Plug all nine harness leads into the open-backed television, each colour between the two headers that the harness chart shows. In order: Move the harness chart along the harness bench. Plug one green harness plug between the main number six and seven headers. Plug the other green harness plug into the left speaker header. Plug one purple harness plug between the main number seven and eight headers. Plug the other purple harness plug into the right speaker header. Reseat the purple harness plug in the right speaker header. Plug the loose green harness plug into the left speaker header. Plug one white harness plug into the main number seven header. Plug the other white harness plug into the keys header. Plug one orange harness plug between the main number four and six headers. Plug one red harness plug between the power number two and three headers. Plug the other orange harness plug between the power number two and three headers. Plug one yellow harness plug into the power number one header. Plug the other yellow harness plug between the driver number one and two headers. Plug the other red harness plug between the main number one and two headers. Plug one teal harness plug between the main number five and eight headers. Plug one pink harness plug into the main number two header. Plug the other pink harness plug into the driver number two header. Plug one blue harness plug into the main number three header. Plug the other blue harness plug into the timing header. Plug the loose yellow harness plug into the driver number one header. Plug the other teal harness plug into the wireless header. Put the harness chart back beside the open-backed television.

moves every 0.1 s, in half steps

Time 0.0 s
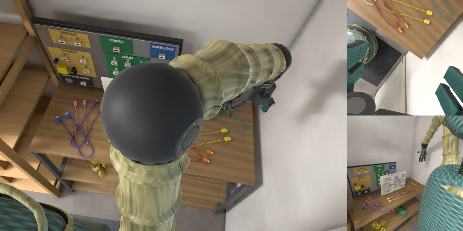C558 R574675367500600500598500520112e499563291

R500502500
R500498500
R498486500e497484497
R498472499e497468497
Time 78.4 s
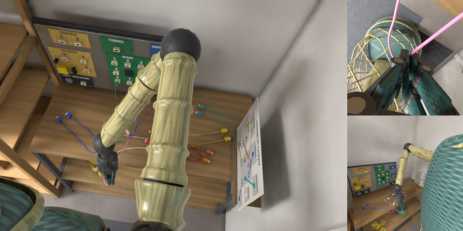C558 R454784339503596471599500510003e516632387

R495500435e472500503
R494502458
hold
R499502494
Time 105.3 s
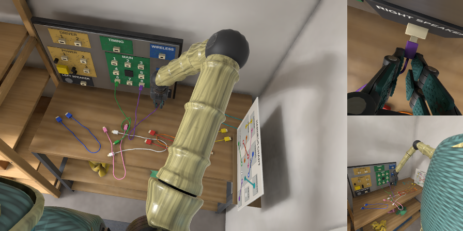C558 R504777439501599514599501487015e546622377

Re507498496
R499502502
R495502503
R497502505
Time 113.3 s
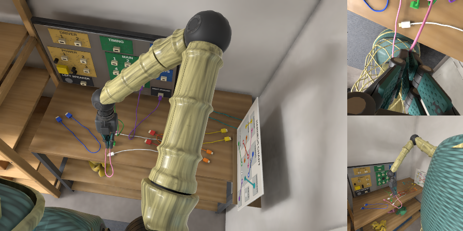C558 R451753370501596471600500501003e530609377

R430474498e456486504
R426476499e452490505
R424476500e452490505
R426480501e452492505
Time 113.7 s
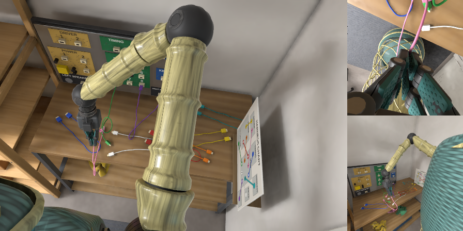C558 R435748370501596471600500501003e519607379

R438482500e462492503
R457488500
R477494499
R494500499
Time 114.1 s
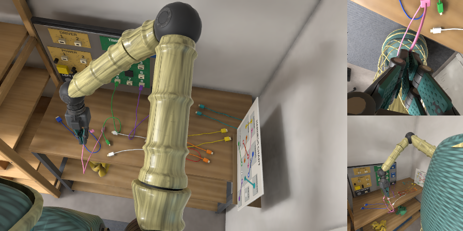C558 R427745370501596471600500501003e512607379

hold
hold
hold
hold
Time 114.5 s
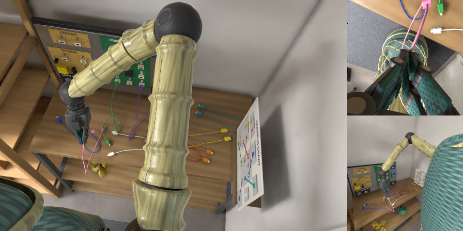C558 R427745370500596471600500501003e512607379

hold
hold
hold
hold
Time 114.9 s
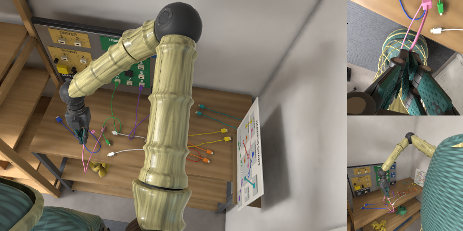C558 R427745370500596471600500501003e512607379

hold
hold
hold
hold
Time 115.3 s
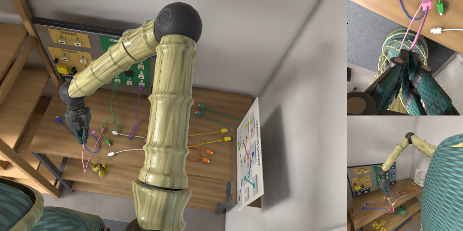C558 R427745370500596471600500501003e512607379

R483506506502486501500
R464510515505470505500
R442516524507454504500e449522512
R429520531510442506500e438530515
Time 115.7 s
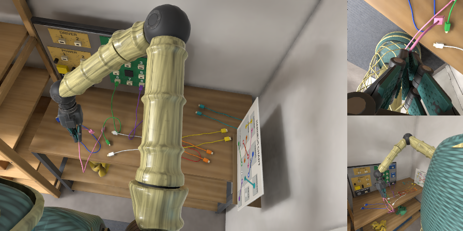C558 R418748374505597475596502527003e505610381

R423520533510436506500e429532513
R424520535509436504500e429532511
R422520535507434503500e426534507
R422520533507434503500e423532504
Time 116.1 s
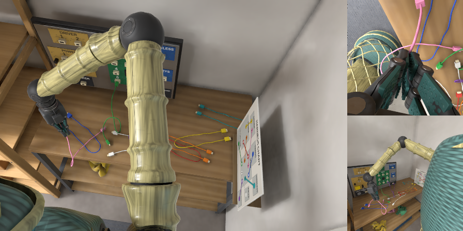C558 R402751381512598484572503569003e489619384

R423522533506434501500e424534502
R427522532504436499500e424536500
R442530524501448498500e438534498
R459540518501462498500e452534499
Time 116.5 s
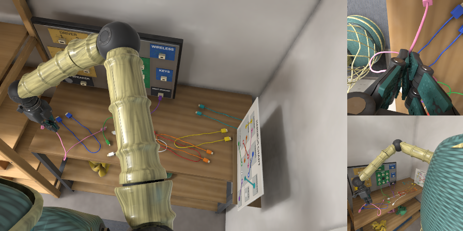C558 R389756387518598491540501592003e473628384

R482552510502478500500e469534501
R499560502e484532504
R510564498502498501500e495530505
R515564494e495530505
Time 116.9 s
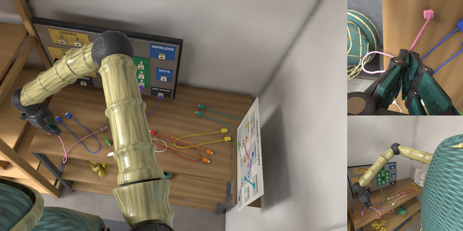C558 R387769388519598494530500595003e468636385

R521558493e503526505
R524556490
R530552489
R534552486
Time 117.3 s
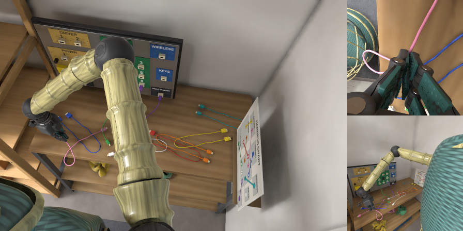C558 R393781386519598494531500595003e469642386

R534550486e516520506
R530546489
R519528493
hold
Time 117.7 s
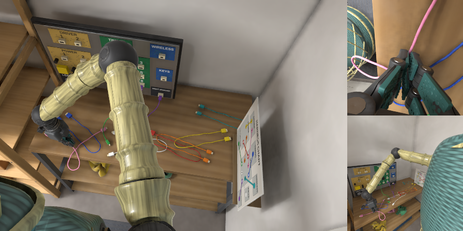C558 R398789384519598494531500595003e471647387

R500502498
hold
hold
hold
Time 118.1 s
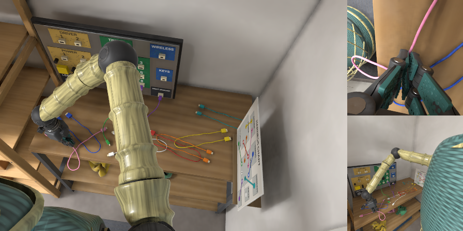C558 R398789384519598494531500595003e471647387

R502502500
hold
hold
hold
R500502500500500500525
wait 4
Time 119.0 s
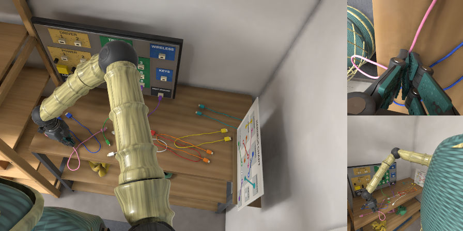C558 R398789384519598494531500595003e471647387

hold
hold
hold
R500488500
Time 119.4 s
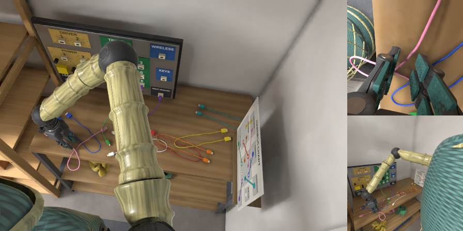C558 R398789384519598494531500595028e471647387

R500464500
R502448501498492500500e522458499
R509446502497480503500e533460500
R520462506493462504505e544472504
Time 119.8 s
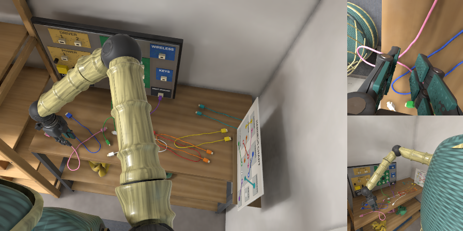C558 R399779384518598494524501597028e475640387

R531484511489442507500e553490508
R537498510487430507506e558502509
R539502509488428509500e562506508
R540500511488426509503e561504506
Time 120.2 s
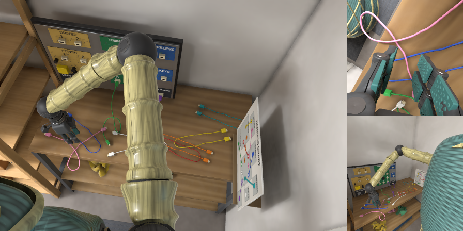C558 R407776386515599494475510596036e487640389

R540500511490426509500e559502505
R538502512490424509503e556502503
R537502510490424509500e554502502
R537502510492426508503e553498500
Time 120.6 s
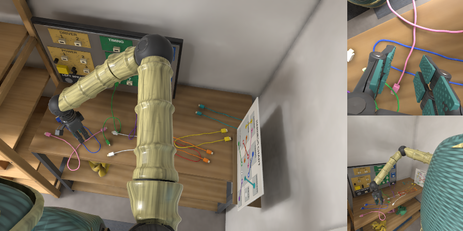C558 R414776388512599494432513572042e499641390

R539500509492426510500e557500499
R539500509492424508503e561502498
R540500511494424508500e557504497
R538502512494424510503
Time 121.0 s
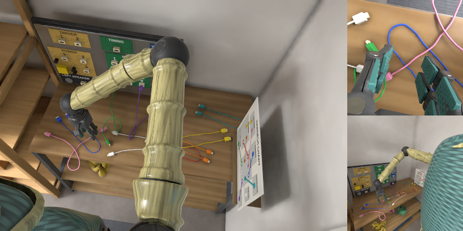C558 R424776391509599494402509516049e511643390

R537502510494424510500
R539502509494426508503e550496492
R540500511496426507500e553500491
R537508510497440507500e550504492
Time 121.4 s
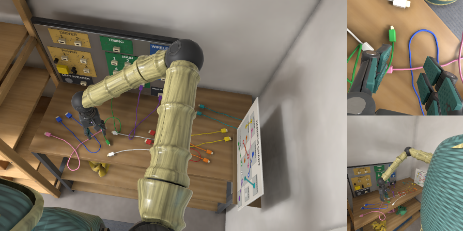C558 R431776393505600494406503467055e522643388

R533518509499468504500e534504494
R526522506499488502500e524508496
Re510500498
hold
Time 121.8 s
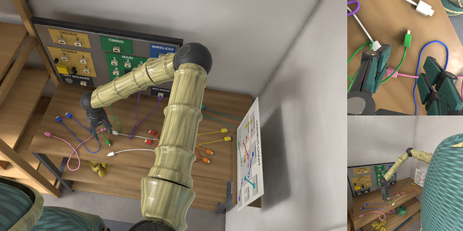C558 R437779394503600494415499447055e527645388

hold
hold
hold
R503512495505494503473
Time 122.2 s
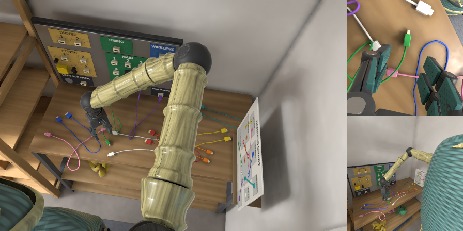C558 R437779394503600494415500447055e526645388

R508522490512488507500e514502497
R511532487517486510500e519508495
R511538487517484512500e524510496
R506536492512488507500e512512499
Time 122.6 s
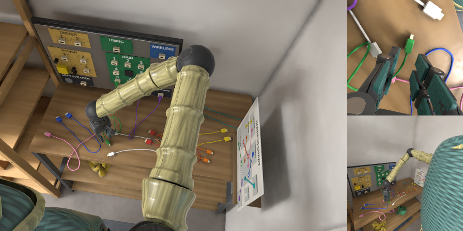C558 R440785392497600504421500439028e530647387

R498528500
R497526503
R497520503
R498514500
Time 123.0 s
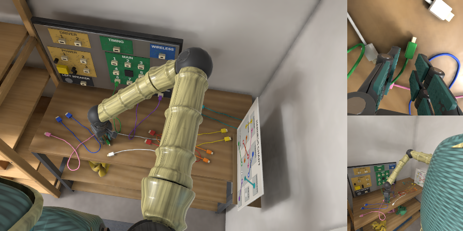C558 R439790392496600506422500437028e528650388

hold
hold
R500502500500500500472
R500502500
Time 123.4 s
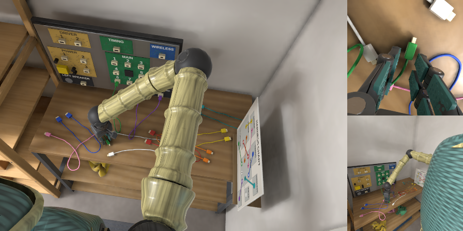C558 R439790392496600506422500437027e528650388

hold
hold
hold
hold
R500486500
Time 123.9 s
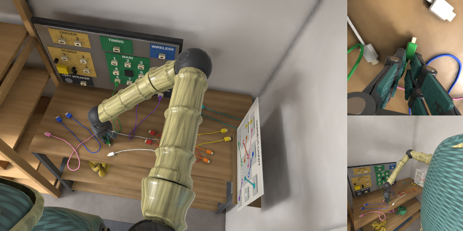C558 R439790392496600506422500437011e528650388

R500470500e511474495
R498460500500506490500e489464498
R498464500500512475500e452460505
R499480502502520458500e404468512
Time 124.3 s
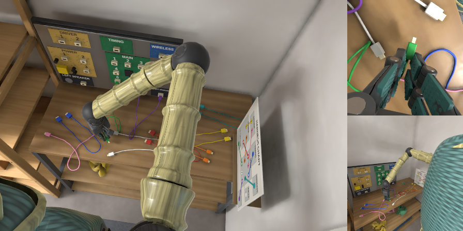C558 R439783393503600506420507441011e524645388

R499494504507528443500e360476515
R499504504509532434500
R499502504513530433500e328508502
R499502504518528436500
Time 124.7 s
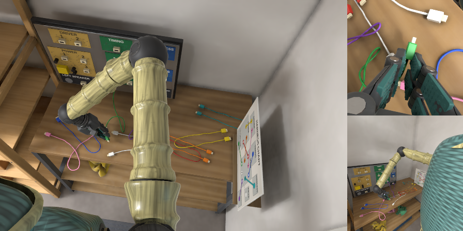C558 R440782394552585507422551463011e493643390

R499504502520526438500e351534486
R497506503518520446500
R496512501515514457500
R499518502512508472500e441534487
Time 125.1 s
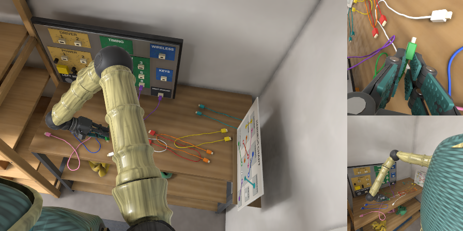C558 R439784395579561507441579480011e467652387

R498526500507504486500e470530493
R500530500503500495500e483524496
R500530500501500498513e491522498
R500518500
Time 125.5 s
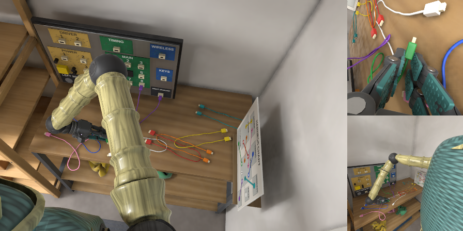C558 R439789395582557507445582483021e462659385

hold
hold
R500500498
R492490500
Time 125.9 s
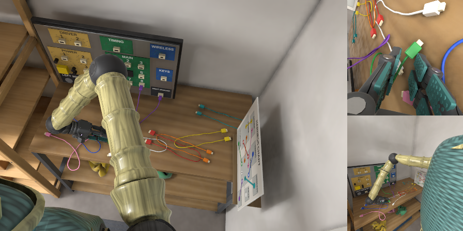C558 R439789395582557507445582483024e462660385

R487478499499500502504
R491480498497498513500
R500488500494498526512
R507490503490500544500e606450522
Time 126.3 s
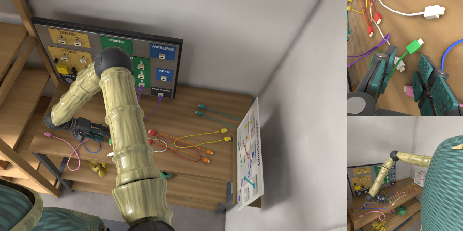C558 R438785395573568506434573479036e467653387

R509488502487498557507e645446523
R509486502488498562500e666450516
R508486500488498562508e674464506
R506484499486498563500e676476495
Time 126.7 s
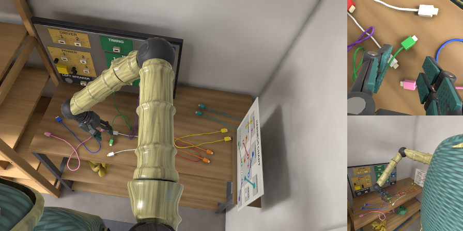C558 R439782395536593499410535473052e499645390

R506484501488496562503e675494485
R507486503492498551500e645504480
R504490501493498539500e608508480
R500496500495498522500e563506487
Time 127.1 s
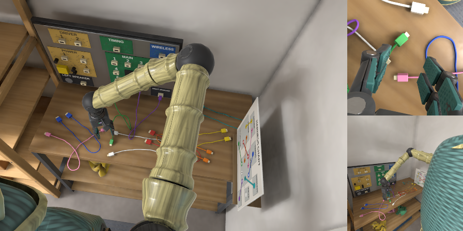C558 R440779395504600494405502470055e528645387

hold
hold
hold
R505506497508512498475
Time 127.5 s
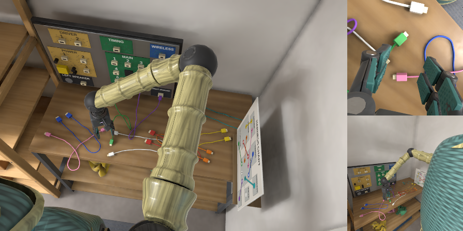C558 R441779395502600494404500471055e531646387

R511512493516524498500e501490498
R517516492526536498500e514504497
R522518489533546498500e518508498
R526520488537550501500e514512499
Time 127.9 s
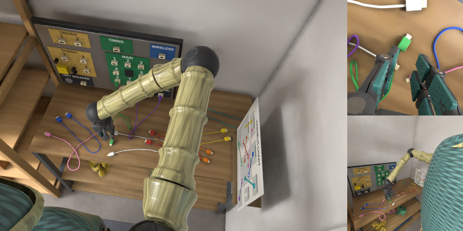C558 R445782393504599513400504500030e532647386

R524522488536548504500e514524499
R517522492528538504500e510530500
R512522499519524504500
R508524506
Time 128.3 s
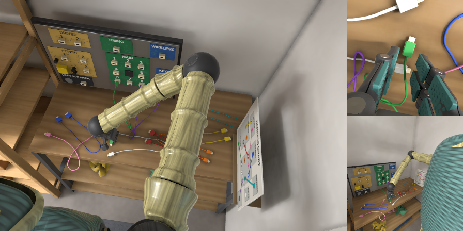C558 R448786392507595529403499524030e534653386

R504524507502502500470
R501516506
hold
hold
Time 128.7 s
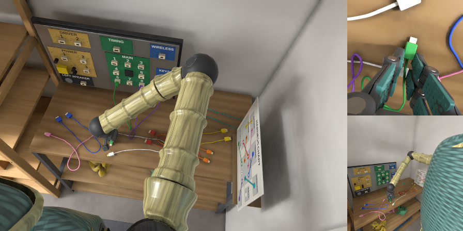C558 R449789393507595529403500524015e534655387

hold
hold
R498486500
R498468500500502500500e511474495
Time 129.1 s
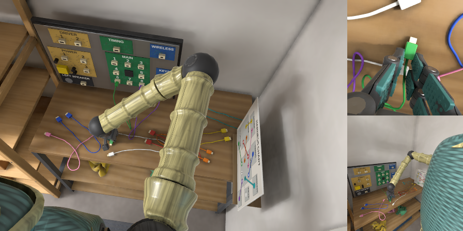C558 R449786393507595529403500524015e534654387

R492454502500510502500e517472494
R485452506501522506500
R470466513501540514500
R457480518500558518500e494516501
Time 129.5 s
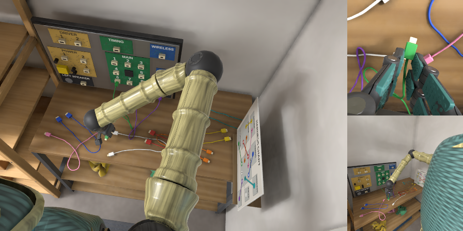C558 R444778395507596528411493546015e536651386

R450488522501568520500e489526505
R448490523503570522500e487532505
R448490523503570522500e489530505
R452492522501570520500e487530505
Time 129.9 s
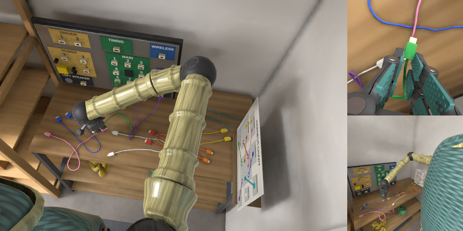C558 R433775400506597525449481584015e533658387

R453492526501570520500e482528504
R453492528503570520500e482526504
R456494529503572520500e482526504
R456494533503572520500e480524503
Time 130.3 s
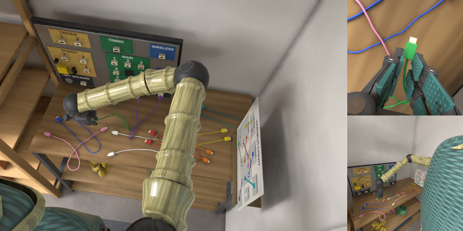C558 R423773406505597523503477597015e528664388

R459498534500572518500e480530503
R460496538500570518500e478522503
R464502539500570518500e480524503
R464496546502572518500e476524502
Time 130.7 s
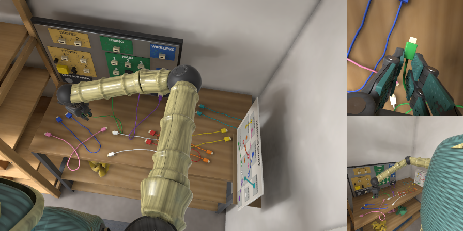C558 R415772414504598521549480585015e523671389

R465500543502574516500e476526502
R465500541502572516500e472524503
R465502541500570516500e472522503
R466498545500572516500e469522501
